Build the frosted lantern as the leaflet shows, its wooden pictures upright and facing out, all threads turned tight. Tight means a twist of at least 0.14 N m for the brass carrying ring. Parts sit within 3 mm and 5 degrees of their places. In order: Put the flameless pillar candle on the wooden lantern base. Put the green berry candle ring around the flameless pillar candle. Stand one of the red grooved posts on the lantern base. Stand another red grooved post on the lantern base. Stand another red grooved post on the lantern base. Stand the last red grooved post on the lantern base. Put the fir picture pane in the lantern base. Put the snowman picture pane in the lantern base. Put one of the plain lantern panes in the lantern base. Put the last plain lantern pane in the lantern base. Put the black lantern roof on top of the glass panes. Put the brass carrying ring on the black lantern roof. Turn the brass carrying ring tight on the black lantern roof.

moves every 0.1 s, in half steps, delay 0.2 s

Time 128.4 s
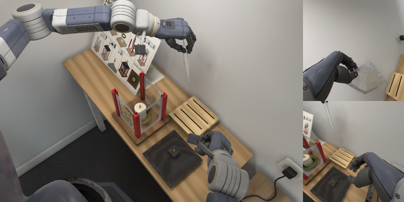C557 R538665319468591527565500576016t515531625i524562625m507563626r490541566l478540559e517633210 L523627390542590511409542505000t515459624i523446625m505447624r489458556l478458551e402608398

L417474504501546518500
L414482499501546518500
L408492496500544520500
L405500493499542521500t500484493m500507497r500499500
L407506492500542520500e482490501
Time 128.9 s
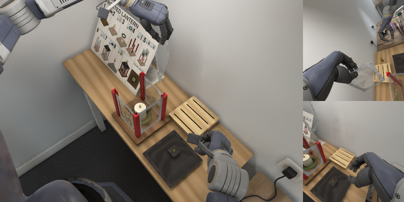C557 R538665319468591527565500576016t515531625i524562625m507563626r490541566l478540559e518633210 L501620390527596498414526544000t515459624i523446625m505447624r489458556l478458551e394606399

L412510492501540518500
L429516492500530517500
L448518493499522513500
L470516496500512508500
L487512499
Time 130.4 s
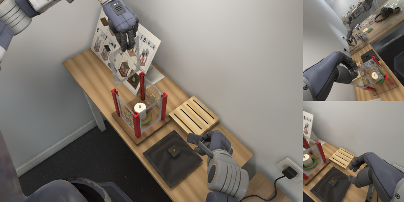C557 R538665319468591527565500576016t515531625i524562625m507563626r490541566l478540559e518633210 L476625387507599492433511573000t514459624i523447624m506447624r490457556l478458551e388607399

L497500497500502500500
L500500497499504501500
L501504496497506503500
L501506493497508503500
L501506493497508503500
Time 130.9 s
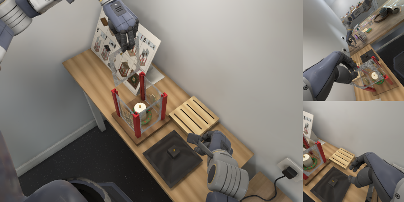C557 R538665319468591527565500576016t515531625i524562625m507563626r490541566l478540559e518633210 L476626387507599491434511574000t514459624i523447624m506447624r490457556l478458551e390607399

hold
L499500499500502500500
hold
hold
Lm500506497
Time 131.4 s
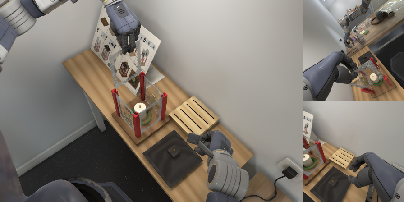C557 R538665319468591527565500576016t515531625i524562625m507563626r490541566l478540559e517633210 L477627386504599489438511577000t514459624i523447624m506447624r490457556l478458551e392607399

L499500499
L500502500
L500504500
L499508499
L497510497
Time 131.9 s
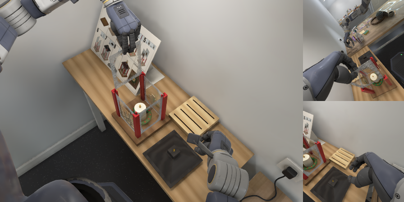C557 R538665319468591527565500576016t515531625i524562625m507563626r490541566l478540559e518633210 L477628386505599489438511577000t514459624i523447624m507447624r490457556l478458551e392608399

L497510497
L497508500
L497508500e497498500
L499508499
L497502497
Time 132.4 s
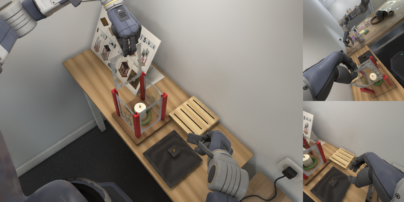C557 R538665319468591527565500576016t515531625i524562625m507563626r490541566l478540559e517633210 L477630386504599489438511577000t514459624i523447624m507447624r490457556l478458551e391609399

hold
hold
L499500499
L497504500
L497514500
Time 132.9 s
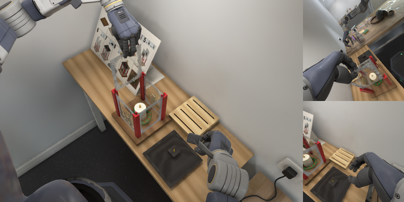C557 R538665319468591527565500576016t515531625i524562625m507563626r490541566l478540559e517633210 L477631386505599489438511577000t514459624i523447624m507447624r490457556l478458551e391609399

L496528501
L494542503
L494556503
L494568503e491532492
L496578501e493534490
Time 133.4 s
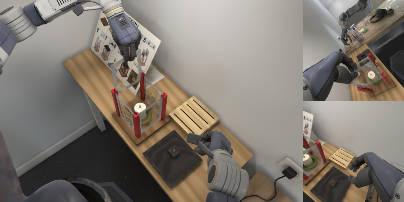C557 R538665319468591527565500576016t515531625i524562625m507563626r490541566l478540559e517633210 L477641387504599489438511577000t514459624i523447624m507447624r490457556l478458551e390615398

L496582499e496538487
L497584497e497540486
L499582499e499538484
L497570500e501532487
L497554500e501522490
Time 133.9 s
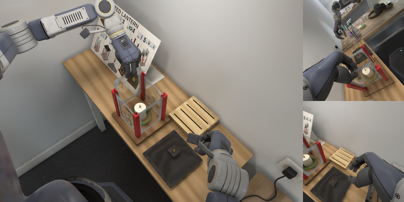C557 R538665319468591527565500576016t515531625i524562625m507563626r490541566l478540559e517633210 L477666387504599489438512577000t514459624i523447624m507447624r490457556l478458551e388625394

L499536499i498506497m499505498
L499522499
L497512497
L497506497
hold
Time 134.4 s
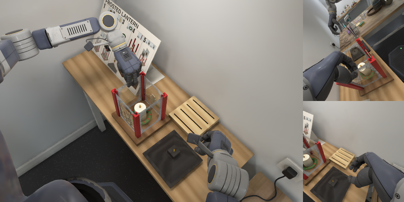C557 R538665319468591527564500576016t515531625i524562625m507563626r490541566l478540559e518633210 L476673387505599489438512577000t514459624i522447624m506447625r490457556l478458551e388630392

hold
L499500501
hold
R497500500t500496500i500504500m500504500 Lt500489495i500505498m500504498
R496502501500494500500t500488500i500512500m500512500 Lt500496499i500502500m500502500
R493506501500488500500t500483500i500518500m500517500 Lt500501500i500499500m500499500
R490516504500476500500i500514500 L499498499t500502500i500498500m500498500
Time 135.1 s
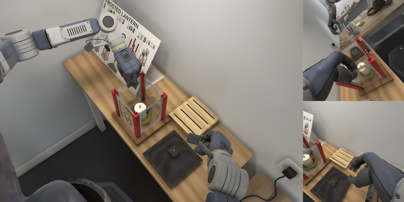C557 R538665319468591527564500577020t515529625i524564625m507565626r490541566l478540559e518633210 L476674387505599489438511577000t514459623i523447624m506447625r490457556l478458551e388630392

R484524510500464500500 L499496499t500503500i500496500m500496500
R482528513500456500500 L499492499t500504500i500495500m500496500
R479530513501452499500e527500532 L497488500t500506500i500494500m500494500r500502503l501502502
R477532514501448499500e528502540 L497476500500498500500t501505500i500496501m500495500r501503504l500501503
R475534514500448500500e530504549 L496464501500496500500r500501505l501502506
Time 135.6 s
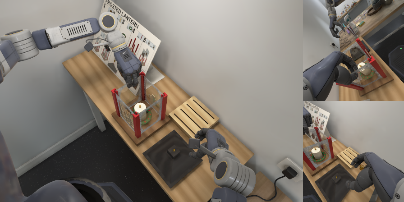C557 R534671321461591516538500592051t515514625i524580625m507580626r490541566l478540559e522633215 L477673387505599489438511577007t514464624i523442624m506442625r490457556l478458551e388629392

R475534514500448500500e528506554 L487462507499488501500t501502501i501499501r500501503
R475534514500448500500e528506559 L480466514496478501500r500500502l500500503
R476532516501448499500e528504562 L470476524494464503500r500500502l500500502
R475532514501448499500e527500566 L463488531493454504500i500499500r500500502l500500502
R475532514500448500500e526498571 L459496535492450503500r500500502
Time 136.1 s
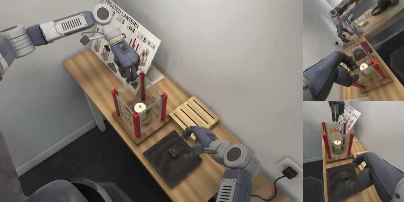C557 R528681325457590496490500599051t515513625i524580625m507580626r490541566l478540559e530635230 L474664390505599488428512568015t515468625i524438625m506438625r490460562l478460557e381627392

R475532514500450500500e523498573 L458498537492448503500r500500502
R476530513501454499500 L458498537493446504500r500500502
R480526511501460499500 L458496537493446504500r500500502
R486518506500472500500 L456496535493446504500e446504472
R492510503500484500500 L456498535493446504500e449500472
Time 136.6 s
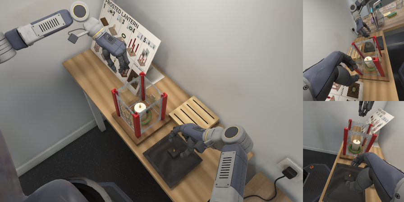C557 R522690328464591478446499584051t515513625i524580625m507580626r490541566l478540559e535635248 L463663400508598484404512525016t515469625i524438625m506438625r490460565l478461559e364631386

L456498535493446504500e453498473
R499500499500498500500 L458498534492446503500e459498473
L459496535492446503500
L459496535493446504500
L459498535493446504500
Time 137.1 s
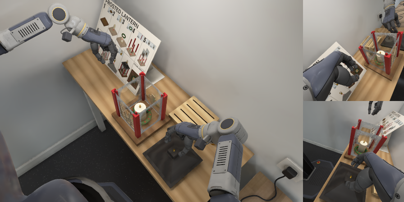C557 R521692329467590474437499578051t515513625i524580625m507580626r490541566l478540559e535634252 L452663410514597482404509474016t515469625i524438625m506438625r490460566l478461559e351630378

L459498535493446504500
L463498531493452504500e482490490
L468496527493460504500e484488496
L476496518494470503500
L486498509499482501500
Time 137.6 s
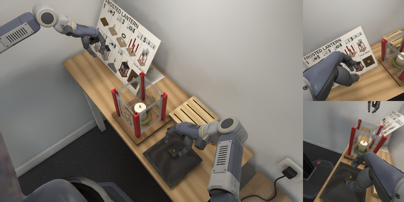C557 R521692329467590474437500578051t515513625i524580625m507580626r490541566l478540559e535634252 L441662420519597483427502432016t515469625i524438625m506438625r490460566l478461559e345629373

L494498503500492500500
hold
hold
hold
hold
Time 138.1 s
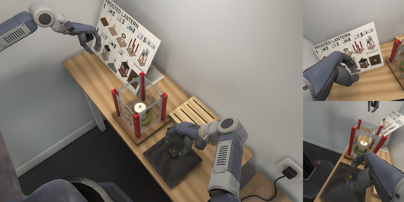C557 R521692329467590474437500578051t515513625i524580625m507580626r490541566l478540559e535634251 L439662423520597483435500424016t515469625i524438625m506438625r490460566l478461559e345629373

hold
R501500496
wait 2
L500500497
hold
R499500499
R499506499
R499514499
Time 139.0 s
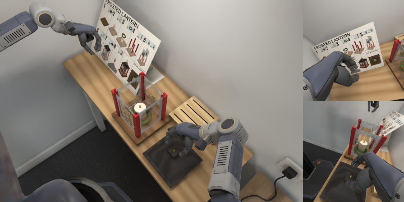C557 R521692329467590474437500578051t515513625i524580625m507580626r490541566l478540559e535634251 L439662423520597483435500424016t515469625i524438625m506438625r490460566l478461559e345629373

R500526497
R501536499
R501538499
R499534499
R499524499
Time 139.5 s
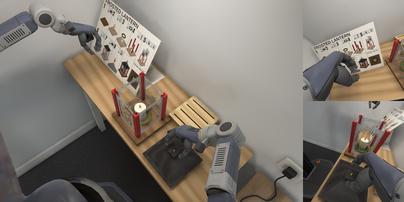C557 R521699329466590474437499578051t515513625i524580625m507580626r490541566l478540559e533637253 L439662423520597483435500424016t515469625i524438625m506438625r490460566l478461559e345629373

R499514499e501498507
hold
hold
hold
Rt500505500i500496500m500495500
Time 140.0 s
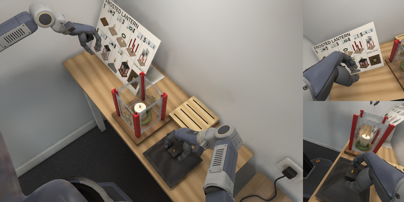C557 R521703329467590474437500578051t515513625i524580625m507580626r490541566l478540559e533638254 L439662423520597483435500424016t515469625i524438625m506438625r490460566l478461559e345629373

Rt500506500i500495500
Ri500495500m500494500
Rt500505500i500495500m500494500
Rt500504500i500495500m500494500
Rt500504500i500495500m500494500
Rt500505500i500495500m500499500
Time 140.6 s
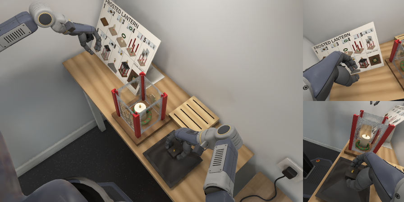C557 R521703329467590474437500578036t515521625i524573625m507572626r490541566l478540559e533638254 L439662423520597483435500424016t515469625i524438625m506438625r490460566l478461559e345629373

Rt500502500i500495500
Rt500506498i500497499m499496498r500500499
Rt501519495i499491498m499488496r500500497l501500498
Rt503532489i498485495m499483494
Rt504535487i498483495m499482493r500500497l501501497
Rt504535487i498483495r500500497
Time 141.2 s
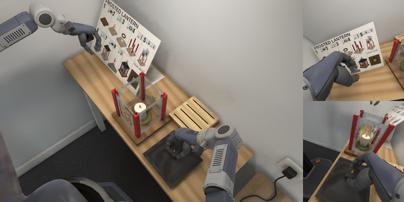C557 R521703329467590474437500578030t515523624i524569625m506569625r490541564l479540558e533638254 L439662423520597483435500424016t515469625i524438625m506438625r490460566l478461559e345629373

Rr500500497l501500498
Rr500500497l500500498
R500492497r500500497l500500498
R500484497
R499468499r500501497l500501498
R499452499
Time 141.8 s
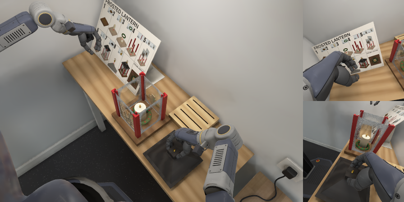C557 R521702329467590474437500578030t515524624i524569625m506569625r490541560l479540554e533638254 L439662423520597483435500424016t515469625i524438625m506438625r490460566l478461559e345629373

R499430501
R497412503r500501498l500501498e520466491
R494396506e524456496
R492386509e524452499
R489382511e523452506
